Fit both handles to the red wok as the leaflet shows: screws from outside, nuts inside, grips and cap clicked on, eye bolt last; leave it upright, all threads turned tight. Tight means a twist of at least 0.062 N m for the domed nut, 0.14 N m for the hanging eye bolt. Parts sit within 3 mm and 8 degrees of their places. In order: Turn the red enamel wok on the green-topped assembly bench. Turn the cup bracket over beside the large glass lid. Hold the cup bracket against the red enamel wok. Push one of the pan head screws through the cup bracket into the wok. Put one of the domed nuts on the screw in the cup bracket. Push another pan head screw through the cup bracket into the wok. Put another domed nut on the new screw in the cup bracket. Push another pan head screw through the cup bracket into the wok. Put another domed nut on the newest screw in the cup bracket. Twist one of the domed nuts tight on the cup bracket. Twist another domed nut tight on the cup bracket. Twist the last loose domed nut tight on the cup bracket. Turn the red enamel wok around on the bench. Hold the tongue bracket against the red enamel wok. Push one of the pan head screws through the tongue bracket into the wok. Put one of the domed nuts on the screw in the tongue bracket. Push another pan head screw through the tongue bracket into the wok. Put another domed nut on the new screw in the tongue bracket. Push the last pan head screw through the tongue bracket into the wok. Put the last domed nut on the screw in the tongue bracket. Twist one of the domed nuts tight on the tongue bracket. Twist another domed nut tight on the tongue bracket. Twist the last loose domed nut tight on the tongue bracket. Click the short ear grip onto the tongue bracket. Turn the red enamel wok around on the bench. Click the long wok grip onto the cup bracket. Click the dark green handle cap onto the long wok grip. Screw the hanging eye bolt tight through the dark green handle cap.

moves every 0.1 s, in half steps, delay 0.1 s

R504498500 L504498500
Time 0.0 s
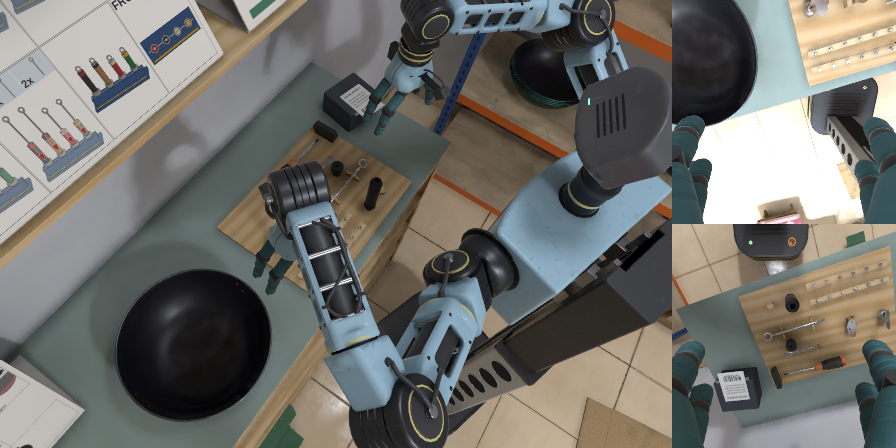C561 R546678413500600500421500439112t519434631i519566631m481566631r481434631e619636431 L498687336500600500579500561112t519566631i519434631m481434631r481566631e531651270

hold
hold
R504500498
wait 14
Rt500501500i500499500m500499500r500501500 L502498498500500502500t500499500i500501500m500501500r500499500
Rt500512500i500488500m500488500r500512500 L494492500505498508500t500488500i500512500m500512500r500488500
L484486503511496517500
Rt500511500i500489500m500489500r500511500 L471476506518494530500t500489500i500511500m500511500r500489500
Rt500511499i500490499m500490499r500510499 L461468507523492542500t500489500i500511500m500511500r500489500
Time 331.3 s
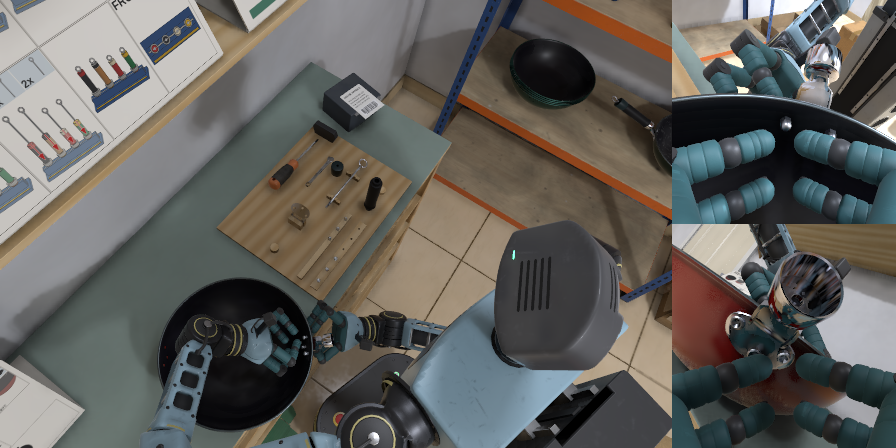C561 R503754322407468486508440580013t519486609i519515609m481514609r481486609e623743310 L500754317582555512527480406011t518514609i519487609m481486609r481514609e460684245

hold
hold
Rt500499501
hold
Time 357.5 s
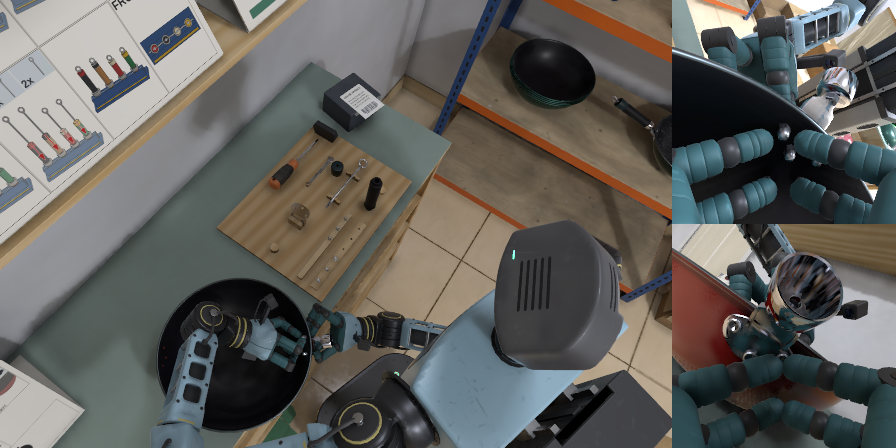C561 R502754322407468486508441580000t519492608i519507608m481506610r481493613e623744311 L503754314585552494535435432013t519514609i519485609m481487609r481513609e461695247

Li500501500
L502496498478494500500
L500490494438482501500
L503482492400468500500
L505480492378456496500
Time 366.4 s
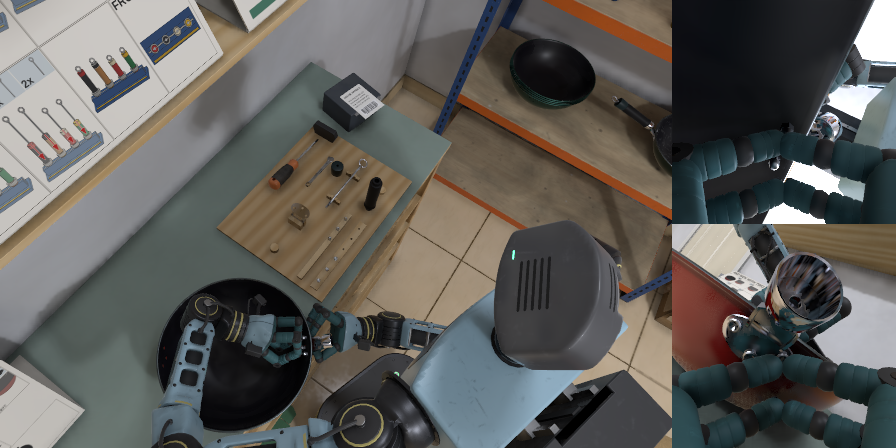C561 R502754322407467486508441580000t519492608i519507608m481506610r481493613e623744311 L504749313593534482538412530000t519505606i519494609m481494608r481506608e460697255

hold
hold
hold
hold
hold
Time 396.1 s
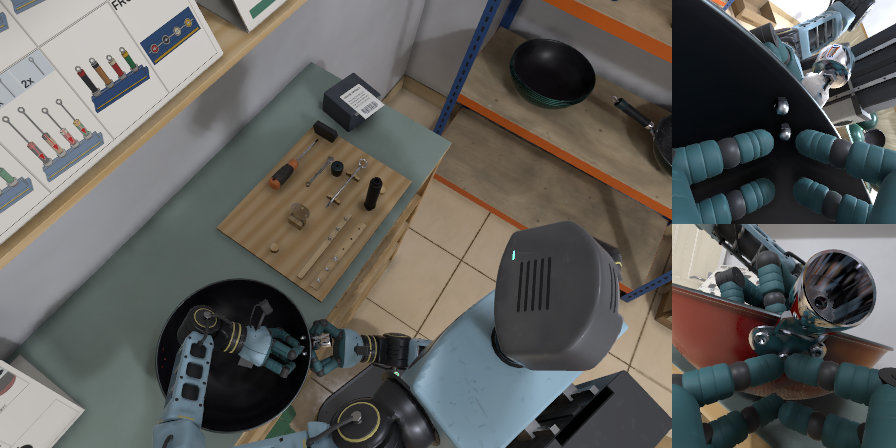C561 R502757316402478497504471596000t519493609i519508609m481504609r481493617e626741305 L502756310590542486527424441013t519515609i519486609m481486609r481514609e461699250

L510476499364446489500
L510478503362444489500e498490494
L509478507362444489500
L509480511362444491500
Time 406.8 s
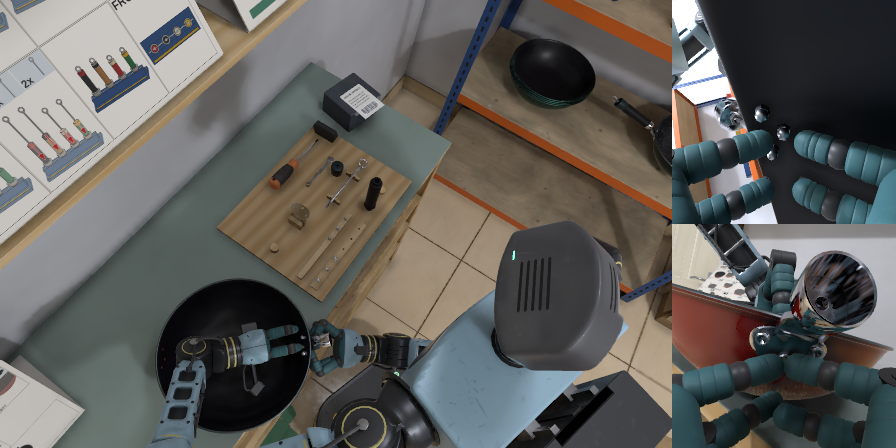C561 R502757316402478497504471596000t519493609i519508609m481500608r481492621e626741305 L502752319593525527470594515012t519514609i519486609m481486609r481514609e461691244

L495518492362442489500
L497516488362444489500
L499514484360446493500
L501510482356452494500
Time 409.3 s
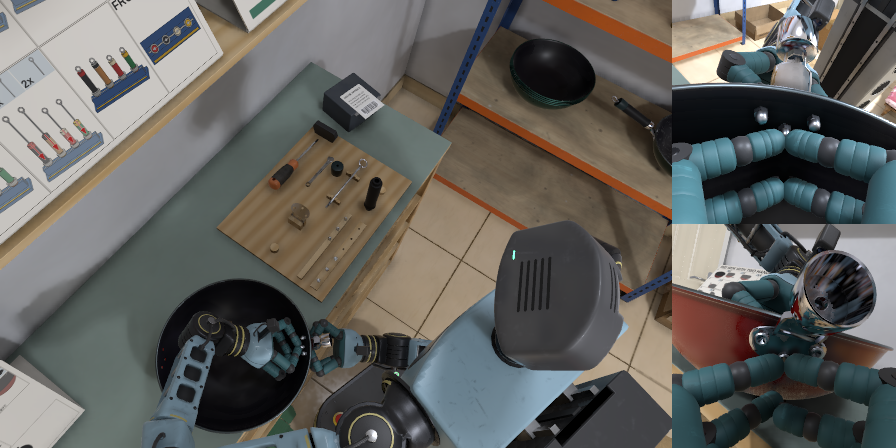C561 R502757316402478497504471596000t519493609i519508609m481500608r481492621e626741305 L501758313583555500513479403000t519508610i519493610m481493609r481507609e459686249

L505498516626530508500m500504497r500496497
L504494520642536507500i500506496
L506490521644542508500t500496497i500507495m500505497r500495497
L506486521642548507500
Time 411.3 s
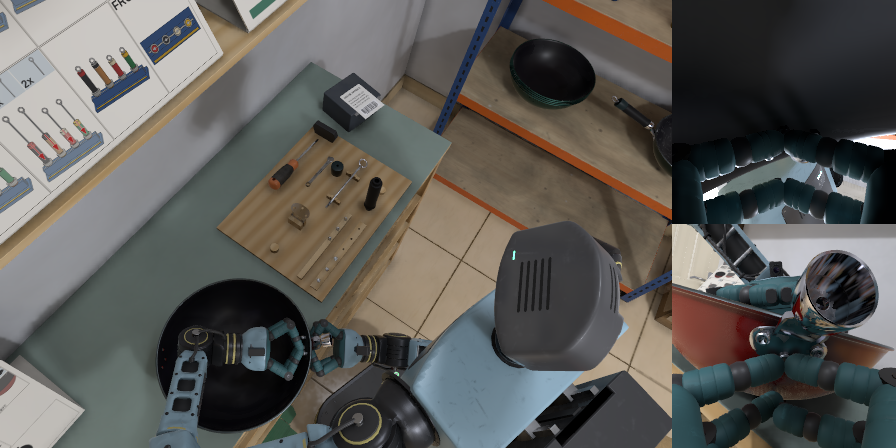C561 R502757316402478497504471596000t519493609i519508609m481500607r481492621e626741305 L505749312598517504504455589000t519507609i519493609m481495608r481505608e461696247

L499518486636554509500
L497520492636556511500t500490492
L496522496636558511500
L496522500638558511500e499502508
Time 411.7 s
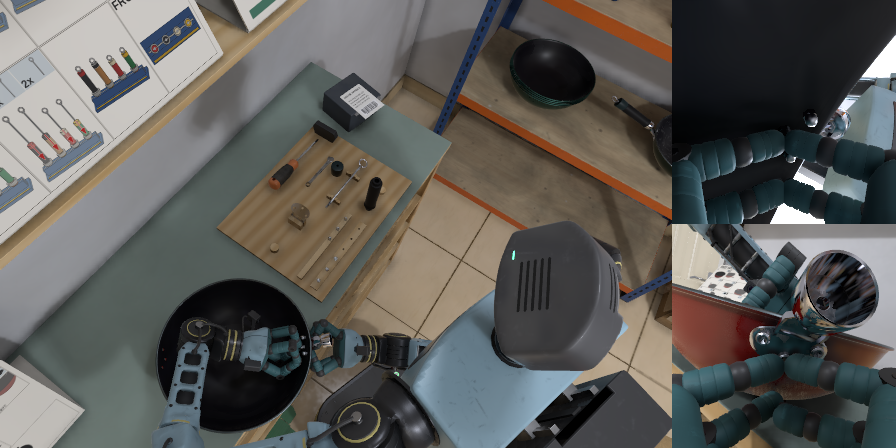C561 R502757316402478497504471596000t519493609i519508609m481500607r481492621e626741305 L504751310597522493523411539000t519507609i519493609m481495608r481505608e461699250

L496522504638558511500e500498500
L495520508631556513500e498492494
L497514508598542510500
L500508504556524507500
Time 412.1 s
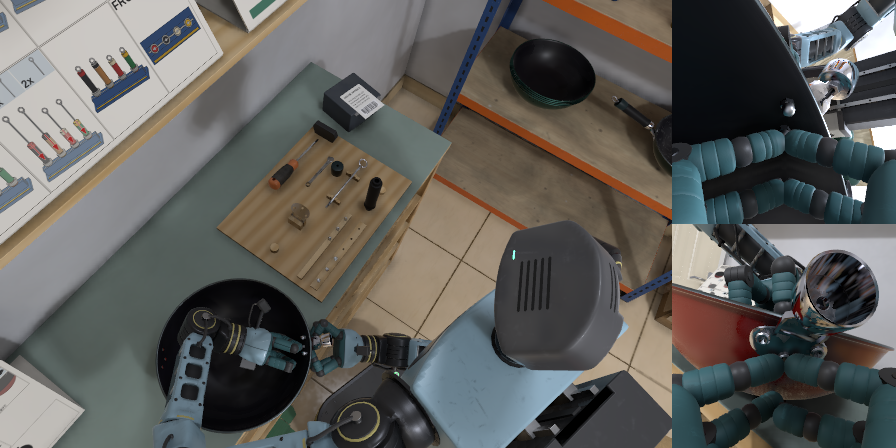C561 R502757316402478497504471596000t519493609i519508609m481500607r481492621e626741305 L503755310592537486529413459000t519507609i519493609m481495608r481505608e461699250

L502504502
hold
hold
hold
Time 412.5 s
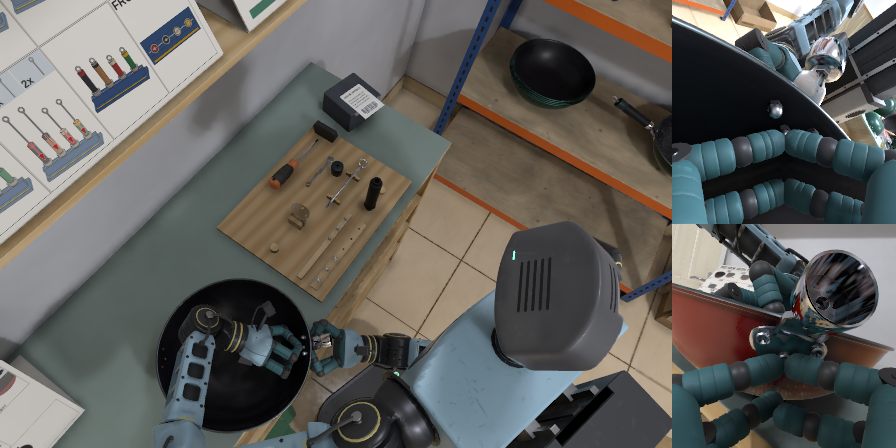C561 R502757316402478497504471596000t519493609i519508609m481500607r481492621e626741305 L502756311588545487523434429000t519507609i519493609m481495608r481505608e461699249

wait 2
L504502498i500514488
Lt500495497i500507495m500506496r500494496
Lt500501500i500499500m500499500r500501500
Lt500503500i500497500m500498500r500502500
Lt500505500i500495500m500496500r500504500
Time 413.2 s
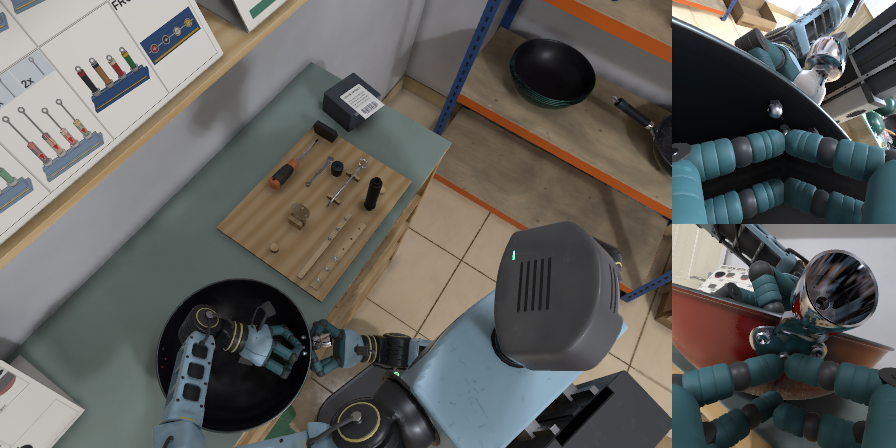C561 R502757316402478497504471596000t519493609i519508609m481500607r481492621e626741305 L502756311588545487523434429000t519507609i519493609m481494608r481506608e461699249

Lt500507501i500492501m500494500r500506500
L502500500500500500500t500506500i500495500m500494500r500506500
Lt500504500i500497500
Lm500497501r500503501
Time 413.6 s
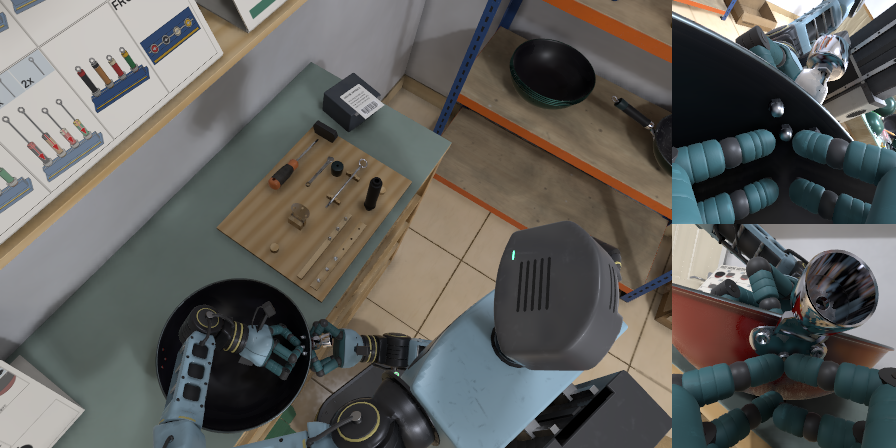C561 R502757316402478497504471596000t519493609i519508609m481500607r481492621e626741305 L502757310588545487524433429010t519513609i519487609m481489608r481511608e461699249

hold
hold
L504494496474490500500
L505488492436474495500
L505482490398458492500t500501501
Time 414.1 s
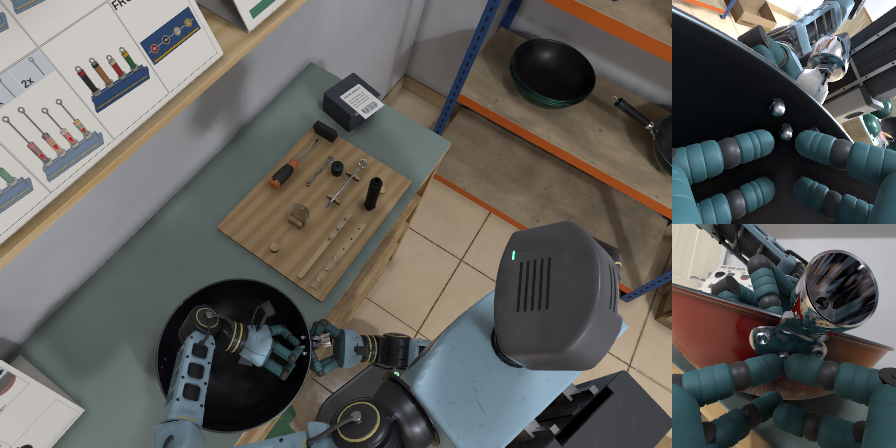C561 R502757316402478497504471596000t519493609i519508609m481500607r481492621e626741305 L502757310588545487524432431012t519514609i519486609m481486609r481514609e461699249

L507480491376448490500
L508478495366446489500t500499500
L510478499364444489500
L510478505362444489500
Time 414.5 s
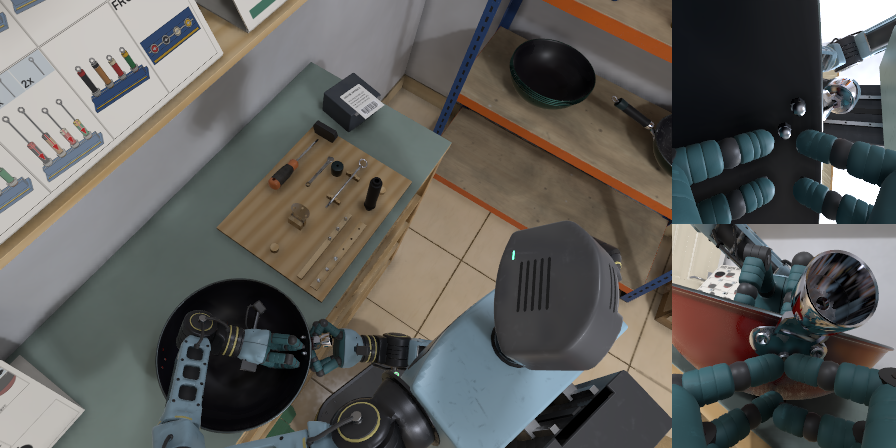C561 R502757316402478497504471596000t519493609i519508609m481500607r481492621e626741305 L503753309594531487530405489013t519515609i519486609m481486609r481514609e461699250

L509480509362444489500
L509480513362446491500e499482484
L509484515362448493500e497476486
L507486519362454495500
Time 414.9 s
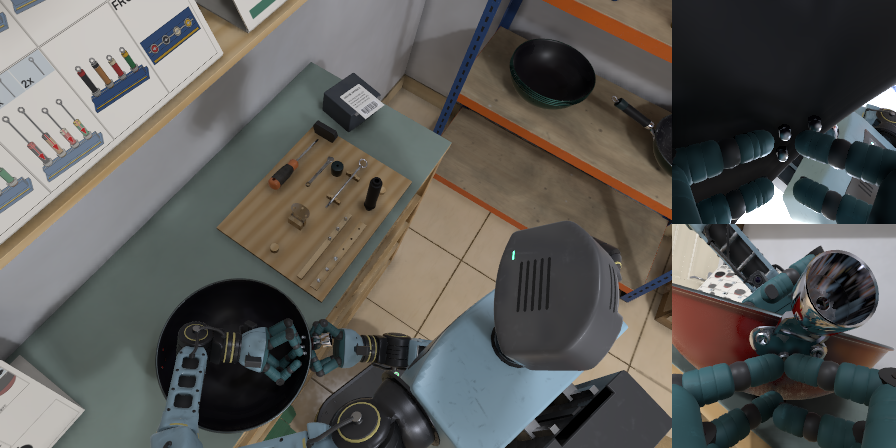C561 R502757316402478497504471596000t519493609i519508609m481500607r481492621e626741305 L504750310598519498515426565012t519514609i519486609m481486609r481514609e461698248

L504492520360460495500
L502494522360464491500
L500500524358466489500
L498504522361464485500
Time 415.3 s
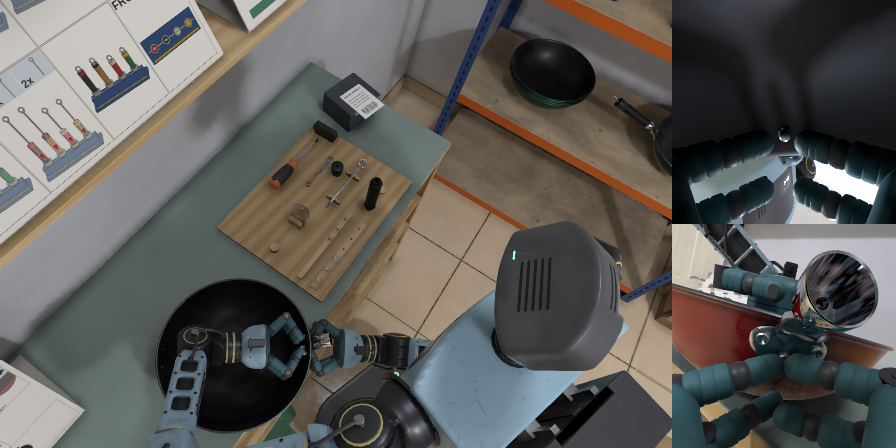C561 R502757316402478497504471596000t519493609i519508609m481500607r481492621e626741305 L505748314598517509491503600012t519514609i519486609m481486609r481514609e461695247

L496508520361458483500
L495512518363452483500
L495514514363448485500
L495518510365444487500
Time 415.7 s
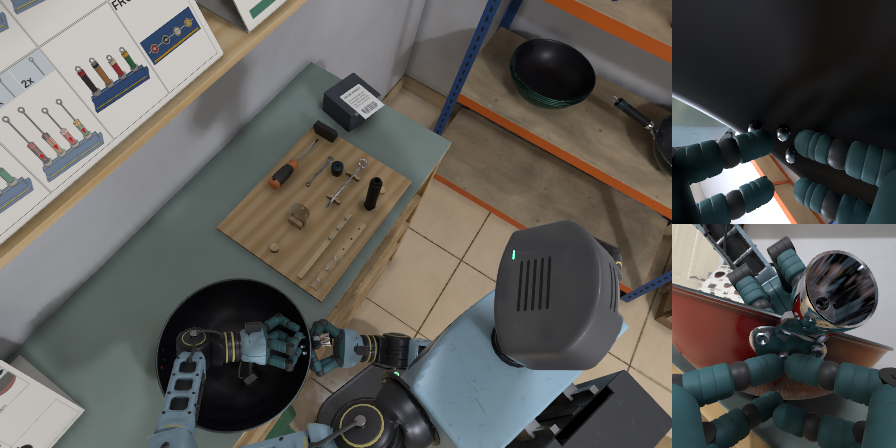C561 R502757316402478497504471596000t519493609i519508609m481500607r481492621e626741305 L504750318597518518475572565012t519514609i519486609m481486609r481514609e461695248

L494518505364444489500
L494520500362442489500
L492520495362442489500
L495520492362442489500
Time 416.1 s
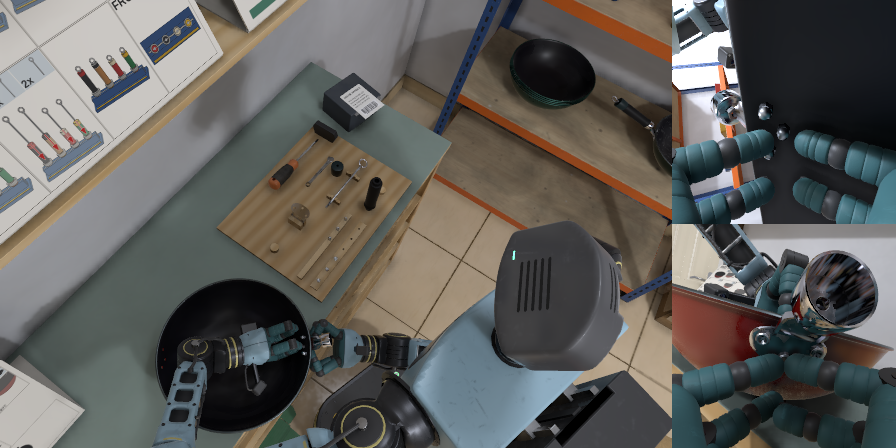C561 R502757316402478497504471596000t519493609i519508609m481500607r481492621e626741305 L502753319592528528471596499012t519514609i519486609m481486609r481514609e461691243

L495516488364442489500e501474484
L499514484362446491500
L499512482358450494500
L504508480352456494500
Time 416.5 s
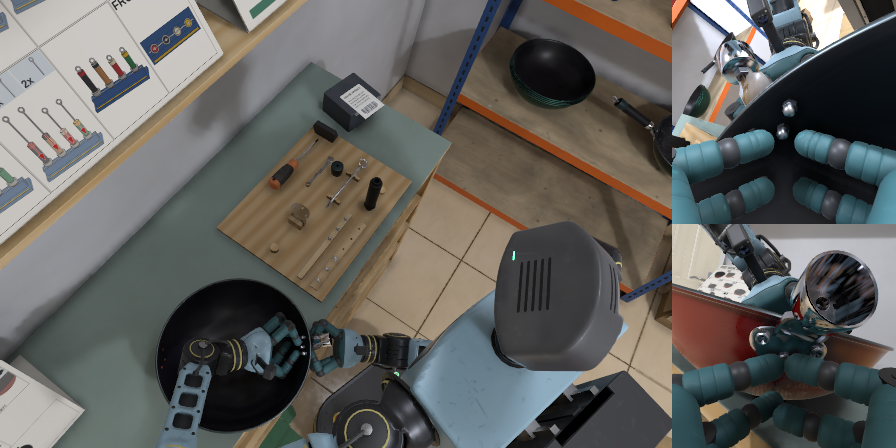C561 R502757316402478497504471596000t519493609i519508609m481500607r481492621e626741305 L501757317584547527492560420012t519514609i519486609m481486609r481514609e462687240

L506504478350462494500
L505502482378470494500
L505500488422482496500i500499501
L502500494464492499500
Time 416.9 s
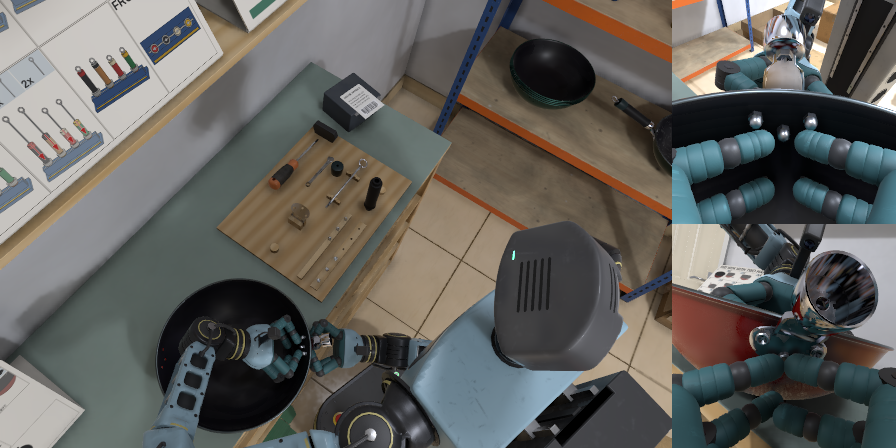C561 R502757316402478497504471596000t519493609i519508609m481500607r481492621e626741305 L501758313583556503512489401011t519514609i519486609m481486609r481514609e460686246

hold
hold
L504498500
hold
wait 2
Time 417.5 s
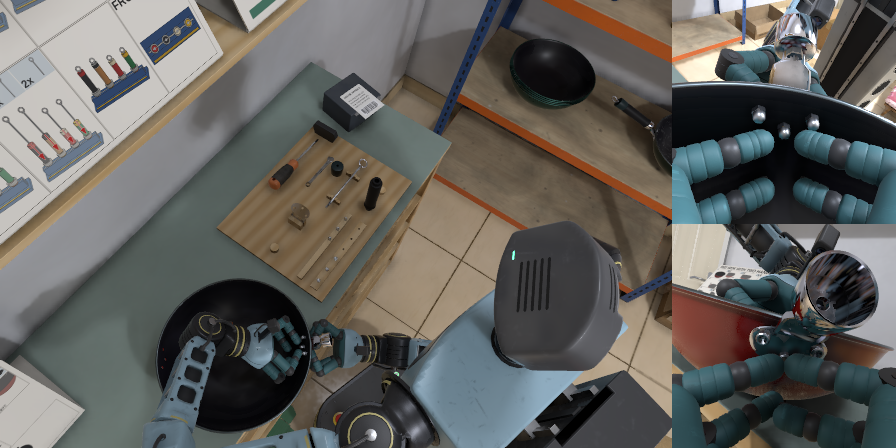C561 R502757316402478497504471596000t519493609i519508609m481500607r481492621e626741305 L501758313583555500513479403011t519514609i519486609m481486609r481514609e459686249

hold
Lt500495500i500505500m500505500r500495500
L504496500498500500500
Lt500495500i500505500m500505500r500495500
L502498500t500495500i500505500m500505500r500495500
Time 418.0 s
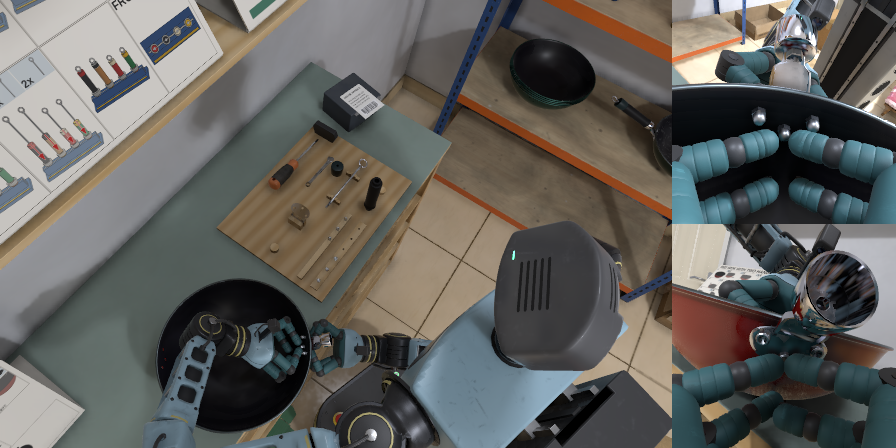C561 R502757316402478497504471596000t519493609i519508609m481500607r481492621e626741305 L502758313583555500513479403005t519510609i519489609m481489609r481511609e459686249

Lt500495500i500505500m500505500r500495500
L502500500508500501500t500499499i500502498m500502498r500498498
L502500506542508503500t500499498i500503497m500503497r500497497
L503500512584518507500
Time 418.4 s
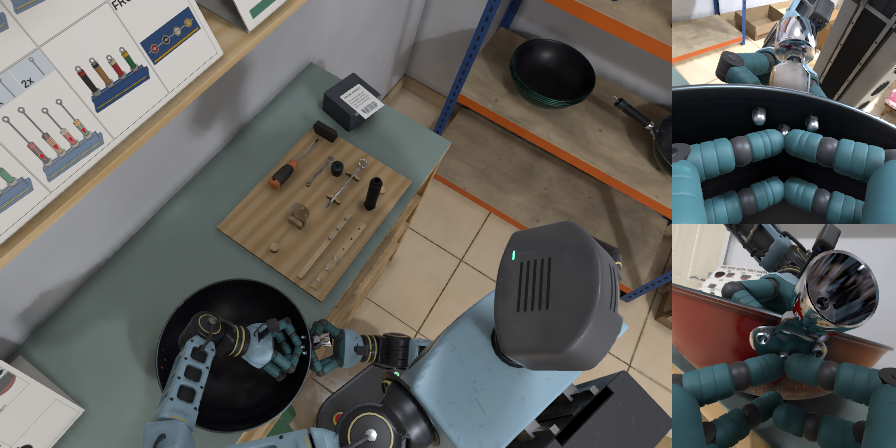C561 R502757316402478497504471596000t519493609i519508609m481500607r481492621e626741305 L501757313583555500513481403000t519507609i519492609m481493609r481507609e459686249

L503498516616528507500t500496498i500505498m500504498r500496498
L505494518630532507500i500505498m500504498r500496498
L505492518632538507500i500504498
L507488517630542507500
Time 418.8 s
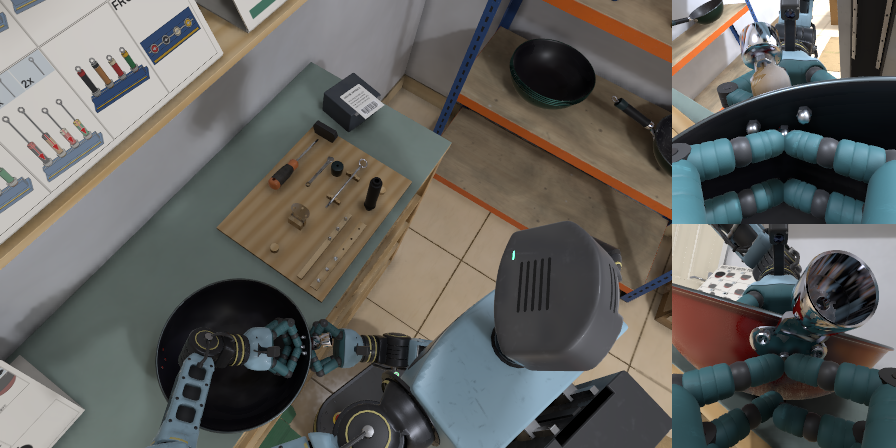C561 R502757316402478497504471596000t519493609i519508609m481500607r481492621e626741305 L501757316583551521499540408000t519507609i519493609m481494608r481506608e461687242

L507486515628546508500i500505497
L509484513626548510500e497512514
L509482509626550510500
L511480507625550512500t500496498i500506496m500505497r500495497
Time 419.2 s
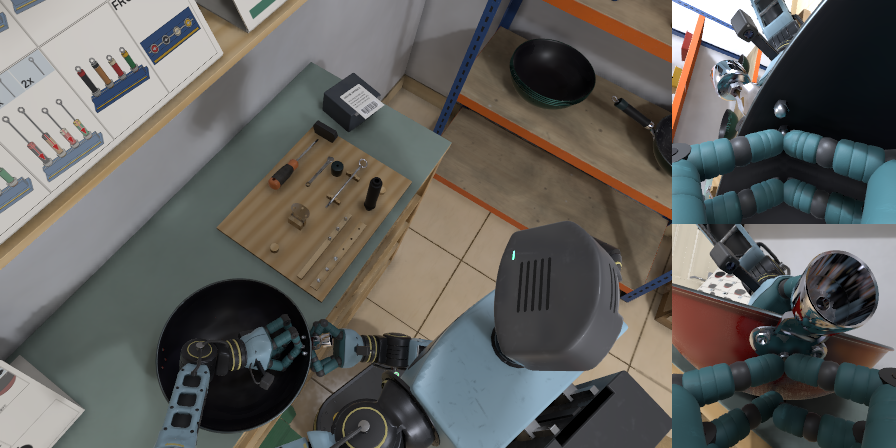C561 R502757316402478497504471596000t519493609i519508609m481500607r481492621e626741305 L502755319588536530478588459000t519507609i519493609m481494608r481506608e462689241

L512480503626550510500t500496497i500507494m500506496r500494496
L512480499626550510500
L512480495626550510500t500495496i500509493m500507495r500494495
L513482493620548510500
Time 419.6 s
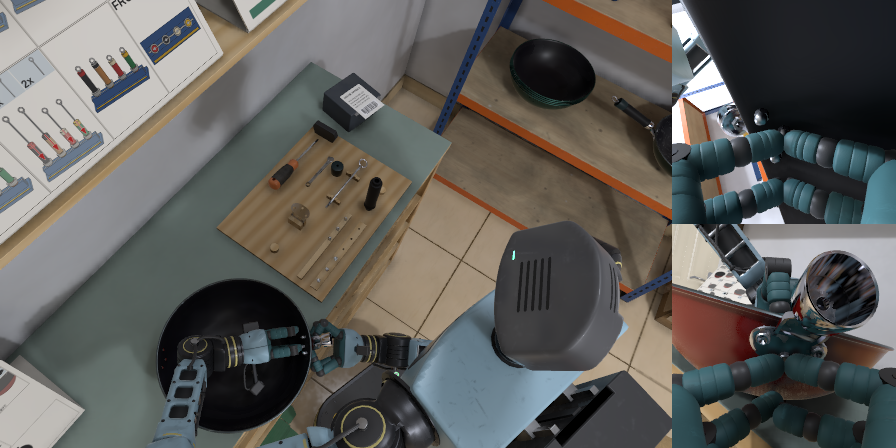C561 R502757316402478497504471596000t519493609i519508609m481500607r481492621e626741305 L503751319594522524471590531000t519507609i519493609m481494608r481506608e461692245

L511488493588534507500
Rm500498499r500504498 L508494495550520504500t500498500i500505497m500503498r500496498
Lt500498500i500504498r500497499
hold
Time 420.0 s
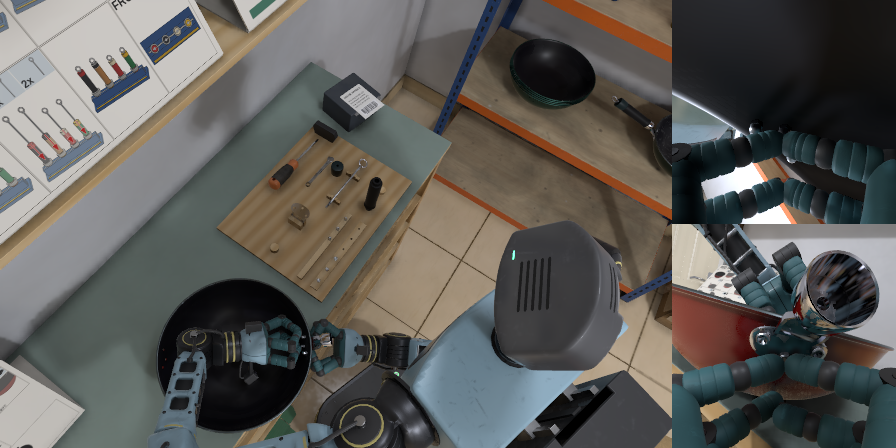C561 R503757316402478497504472596000t519493609i519508609m481500607r481492621e626741305 L504749318597516516477565573000t519505607i519493609m481494608r481506608e461695248

Rm500498499 Lr500497498
hold
Rt500501499i500498499m500499499r500502499 Lt500499500i500503498m500502498r500498498
Rt500500501i500500501m500501500r500501500 Lt500503501i500499499m500498499r500502499
Rt500498500i500502500m500503500r500497500 Lt500507501i500494500m500494500r500506500
Rt500495500i500505500m500505500r500495499 Lt500508501i500493500m500493500r500507500
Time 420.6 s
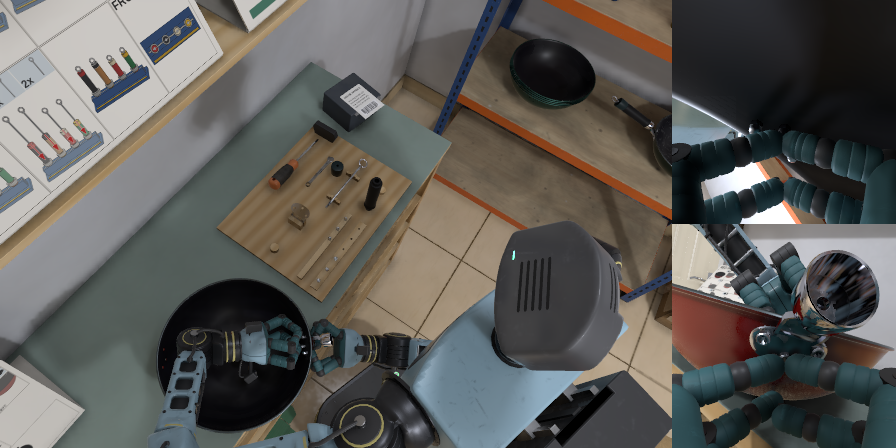C561 R503757316402478497504471596000t519493609i519508609m481500607r481492621e626741305 L504749318597516515478564574000t519506608i519493609m481493608r481507609e461695248

Rt500491500i500509500m500512501r500488496 Lm500494501r500506501
Rt500494500i500507500m500511502r500493493
Rt500498500i500502500m500509502r500497492
Rr500502493
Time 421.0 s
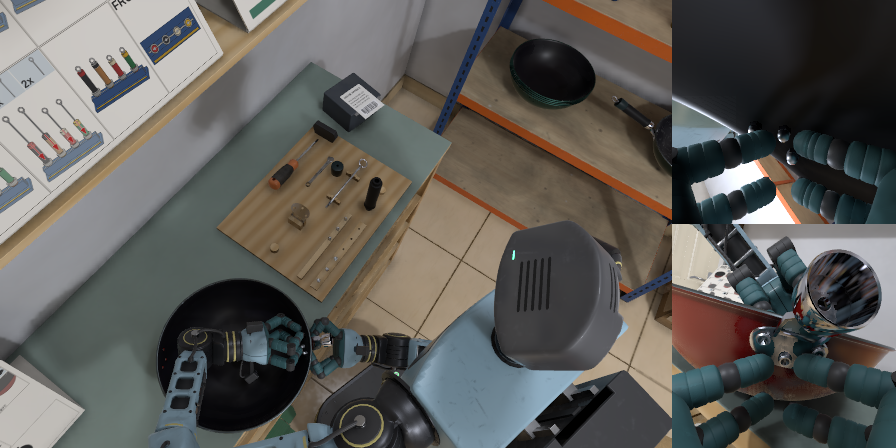C561 R502757316402478497504471596013t519486609i519514609m481509608r481483618e626741305 L505749318597516515478564573010t519514609i519487609m481487609r481513609e461695248

Rr500502495
Li500498501
Rm500501500r500501498
hold
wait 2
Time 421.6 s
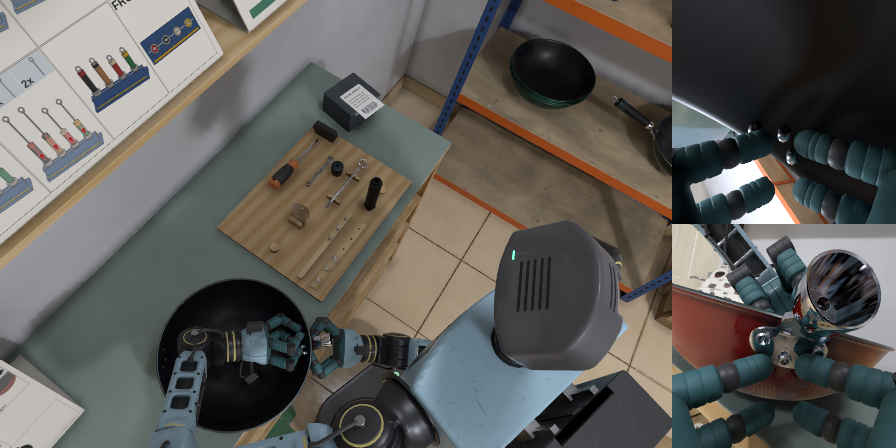C561 R502757316402478497504471596012t519486609i519514609m481514609r481486610e626741305 L504749318597516515478564573011t519514609i519486609m481486609r481514609e461695248

Li500498502
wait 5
R504498500t500502500i500498500m500498500r500503499
Rt500505500i500495500m500495500r500506499
R504498500
Rt500505500i500495500m500495500r500505500
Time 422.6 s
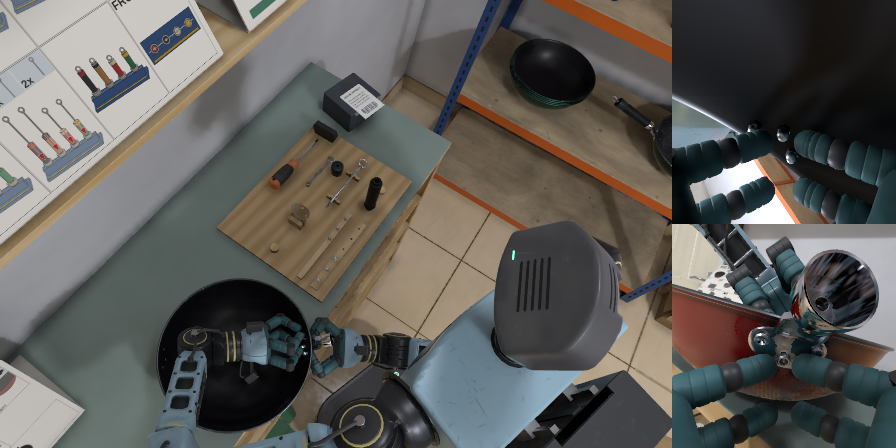C561 R502757316402478497504471596006t519489609i519512609m481511609r481489609e626741305 L505749318597516515478564573012t519514609i519486609m481486609r481514609e461695248

Rt500505500i500495500m500495500r500505500
Rt500499500i500495500m500495500r500505500
Rt500502498i500496497m500496497r500504497
Rt500503497i500496496m500496496r500504496
Rt500505497i500496496m500495496r500505496
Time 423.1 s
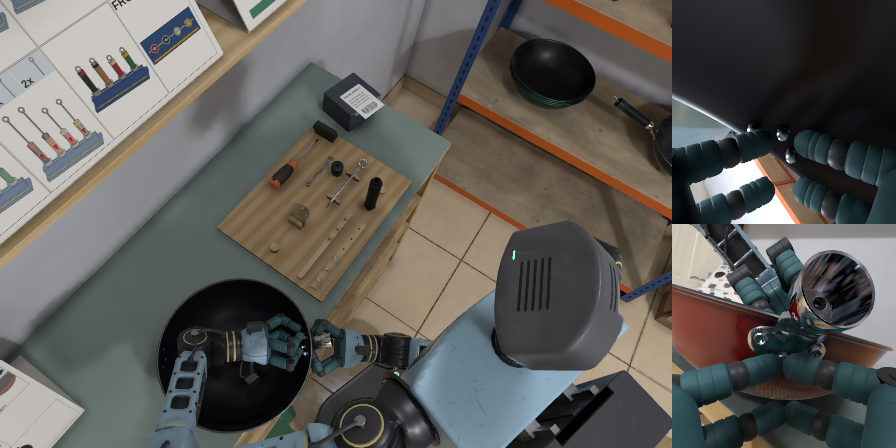C561 R503757316402478497504471596000t519492609i519507609m481506609r481494609e627741305 L505749318597516515478564573012t519514609i519486609m481486609r481514609e461695248

Ri500495496
Ri500494496m500495496r500505496
Rt500505497i500493495m500494496r500506496
hold
Rt500506496i500492494m500493495r500507495
R502498498494498500500
R502500496484494499500t500507496i500491493m500492494r500508494 Li500499501
R502500496474490498500
R502500494468486497500t500507495i500489492m500491493r500509493
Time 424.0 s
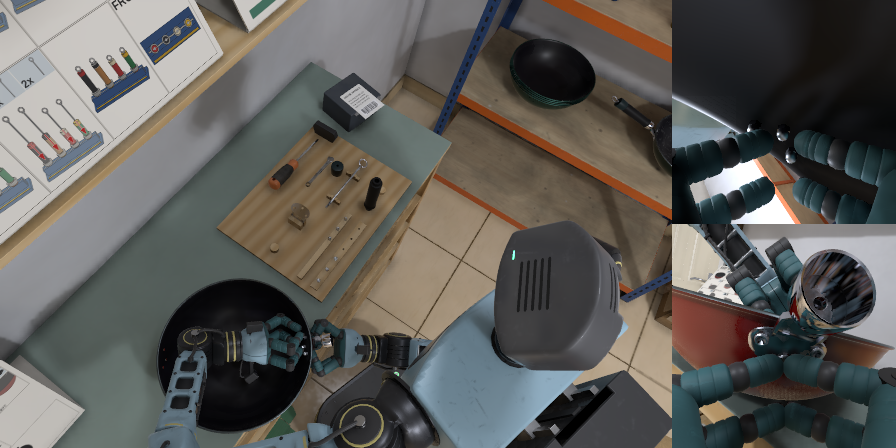C561 R503757316402478497503474597000t519492609i519508609m481506608r481495608e627741306 L505749318597516515478564573012t519514609i519486609m481486609r481514609e461695248

R502498496472488498500
Rt500508494i500488491m500490492r500510492
R502498498
Rt500509493i500487489m500489491r500510491
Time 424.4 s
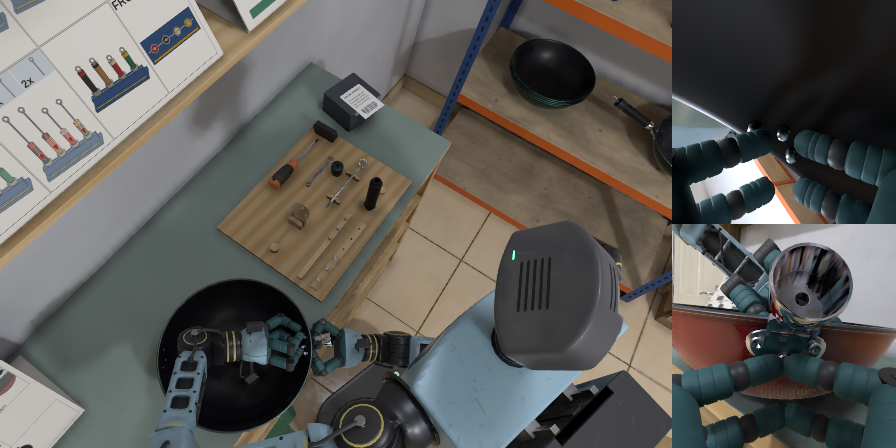C561 R503758315402479494496489599000t519492609i519508609m481506608r481495608e628742309 L505749318597516515478564573012t519514609i519486609m481486609r481514609e461695248

hold
Ri500486488m500488490r500511490 Li500499500
hold
Rt500510492i500485487m500487489r500512489
R502498498492496499500
R502498498484494499500t500511491i500484486m500487488r500513488
R502498496482494499500
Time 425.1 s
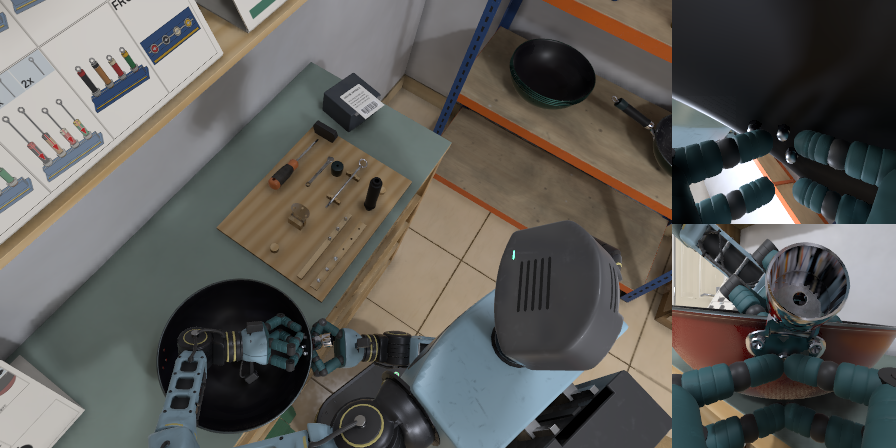C561 R503758315402479494496490599000t519492609i519508609m481505608r481495608e628743309 L505749318597516515478564573012t519514609i519486609m481486609r481514609e461695248

Rt500512490i500483485m500486487r500514487
hold
R502498498498498500500i500482483m500485486r500515486
hold
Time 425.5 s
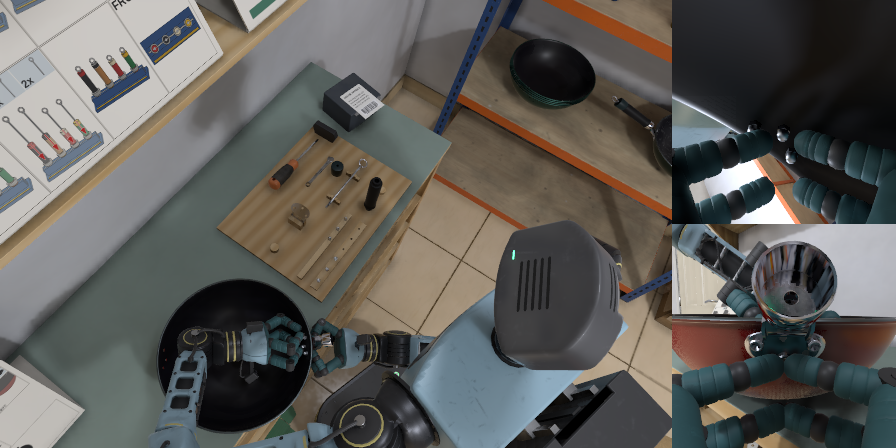C561 R503757314402479493493498600000t519493609i519508609m481505608r481495607e628743310 L505749318597516515478564573012t519514609i519485609m481486609r481514609e461695248

Rt500513489i500481482m500484485r500516485 Li500500501
L504498500
Rt500513488i500481481m500483484r500516484
R502498500496498500500
R502498498488496499500t500514487i500480479m500483482r500517482
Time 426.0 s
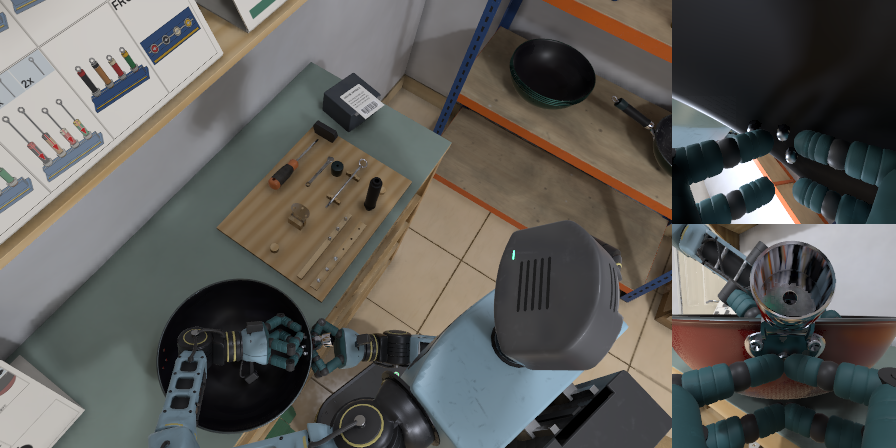C561 R503758314402479492493498600000t519493609i519508609m481505608r481496607e628743310 L505749318597516515478564573012t519514609i519486609m481486609r481514609e461695248

R502498496484494499500
R502498498486494499500i500479478m500482481r500518481
Rt500515486
Rt500513488i500481481m500484484r500516484 Li500500499
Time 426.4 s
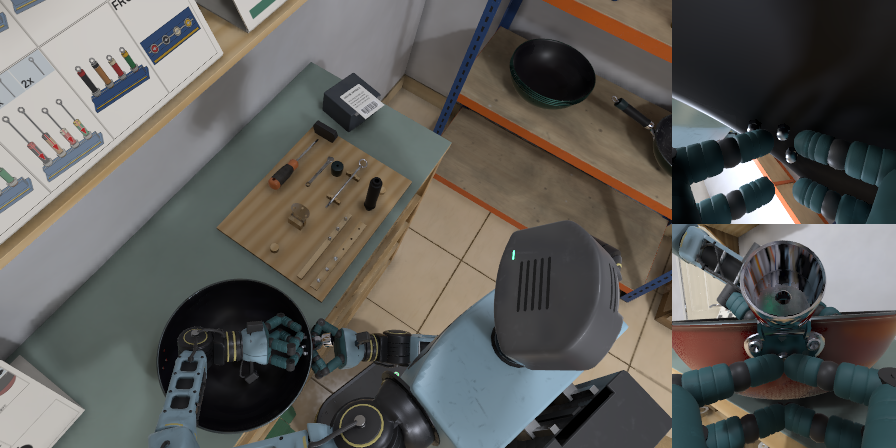C561 R503758314403479491490505599000t519493609i519508609m481505607r481496607e628743312 L505749318597516515478564573011t519514609i519486609m481486609r481514609e461695248

Rt500511491i500484485m500487488r500513488 Li500499500
Rt500509493i500486488m500489491r500511491
Li500499500
Lt500497500i500503500m500503500r500496500
Lt500495500i500505500m500505500r500495500
Lr500495500
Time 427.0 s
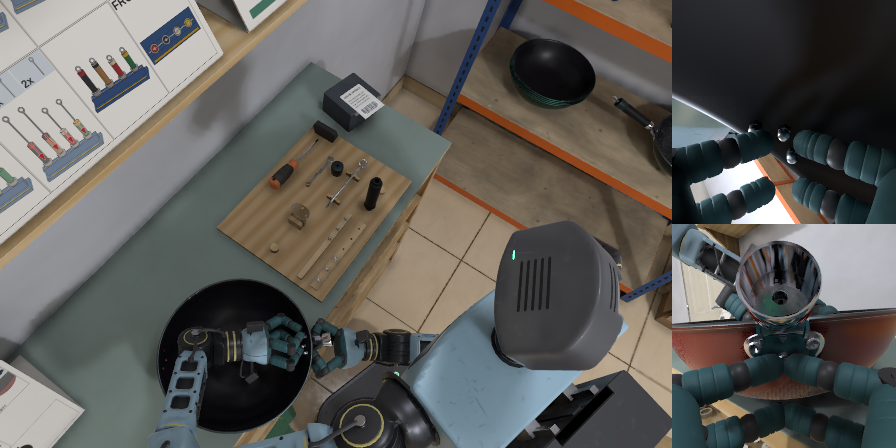C561 R503757314403479491489506599000t519493609i519508609m481505608r481495608e629744312 L505749318597516515478564573009t519512609i519487609m481487609r481512609e461695248

Lt500495500i500505500m500505500r500495500
Lt500495500i500505500m500505500r500495500
Lt500495500i500505500m500505500r500495500
L502498498504500500500t500498498i500504497m500504497r500496497
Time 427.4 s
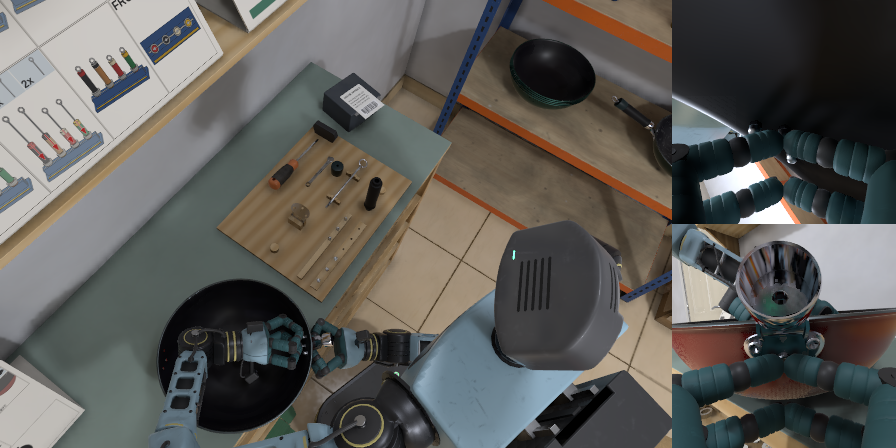C561 R503758314403479491489506599000t519493609i519508609m481505608r481495608e629744312 L505749318597516515478564573000t519507609i519492609m481493609r481507609e461695248

Rm500488490r500512490 L504496494534510505500t500493493i500511490m500510490r500489490
Rt500510492 L507492489573522510500t500489488i500518482m500517483r500483482
R500498498r500511490 L507492483607530515500t500488488i500519481m500518482r500482481
L508494481625532516500t500490492i500515486m500515486r500484485e500496494
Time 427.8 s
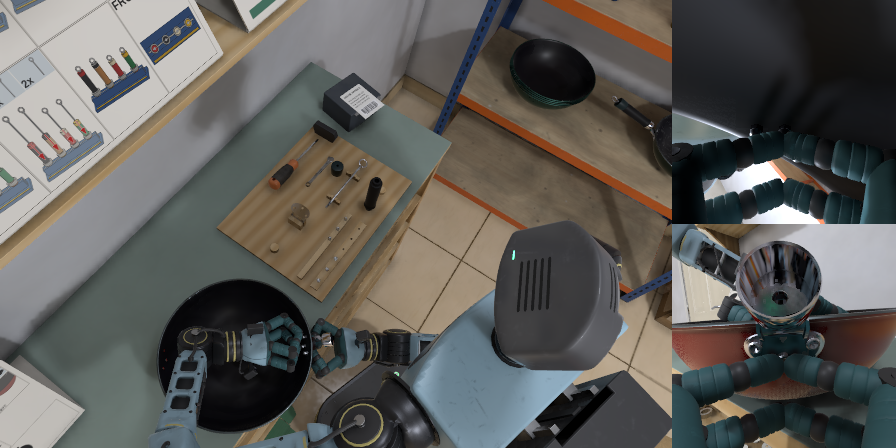C561 R503758314403479491489506599000t519493609i519508609m481505608r481495608e629744312 L505749316598516513481546587000t519505606i519495607m481495607r481505607e461695248

Rt500509493 L506498476631532515500t500491493i500515487m500515486e503500490
Rt500511491i500484486m500486488r500513488 L504500478634530511500t500491494i500514488m500515487r500485486e503502492
Rt500513489i500481482m500484484r500516485 L504504478634534507500t500493495i500512490m500512489r500487489
Rt500514487i500479479m500482481r500518482 L502508480630538507500t500494497i500509493m500510493r500490492
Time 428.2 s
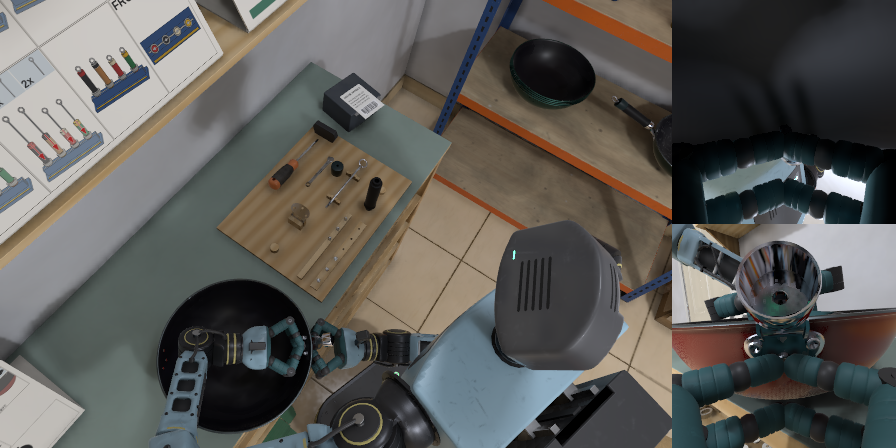C561 R503758314403479491489506599000t519493609i519508609m481505608r481495608e628744312 L505748313598517508497475597000t519505606i519495607m481495607r481505607e461695247

Rt500516485i500478475m500480478r500519478 L501508486600532504500t500494496i500510492m500511492r500489491
Rt500517483i500476472m500479475r500521475 L503504492560522503500t500495497i500509494m500509493r500491493
Rt500518482i500476471m500478474r500521474 Lt500494496i500509493m500510492r500490492
Ri500476470 L504500498i500510492r500489491
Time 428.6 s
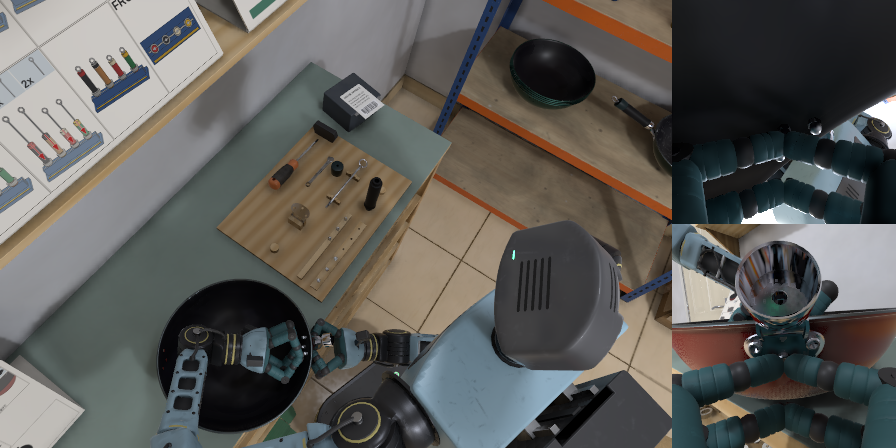C561 R503758314403479491489506599000t519493609i519508609m481505608r481496607e628744312 L505750311598517500512430571000t519505607i519495607m481495608r481505608e461697248

Lm500511491
Lt500493495i500511491r500488490
Rt500512490i500482484m500485486r500515486 Lt500494496i500510492r500489491
Rt500502499i500497498m500497498r500503498 Lt500499498i500504496m500505495r500495495
Rt500498500i500502500m500502500r500498500 Lt500506501i500496500m500496499r500504499
Rt500496500i500504500m500504500r500496500 Lt500509502i500492501m500491501r500509501
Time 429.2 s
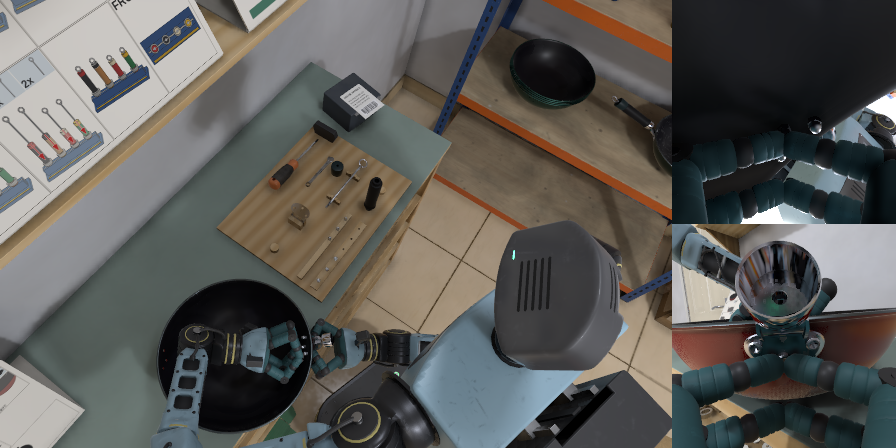C561 R503758314403479491489506599000t519493609i519508609m481506608r481495608e628744312 L505750310598518500513429569000t519506607i519494607m481494608r481505608e461698248

Rt500493500i500507500m500507499r500493499 Li500492502
R502500500m500506500r500494500
Rt500497500i500503500r500495501
hold
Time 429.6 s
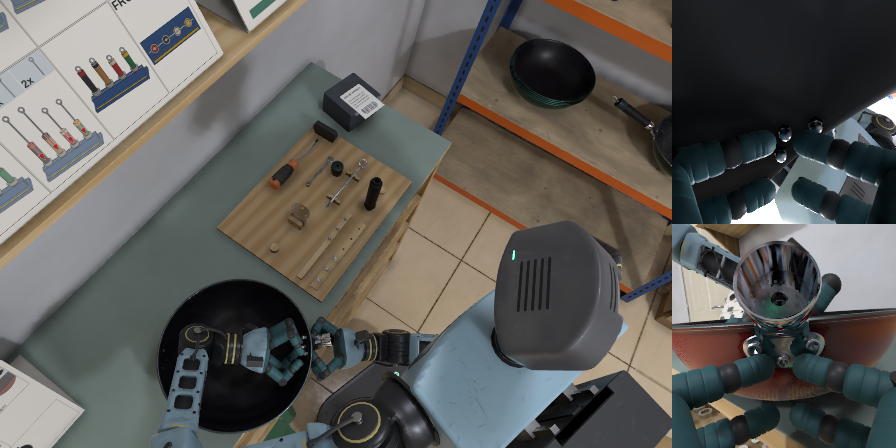C561 R503757314403479491489506599011t519486609i519514609m481512608r481489608e628744312 L505750310598517500513429570010t519514609i519487609m481486609r481513609e461698248

Rr500498501
Rm500501501 Lt500501501
R504500500506502500500
R504500502518508501500
R502498504530512502500
R502498506538516503500
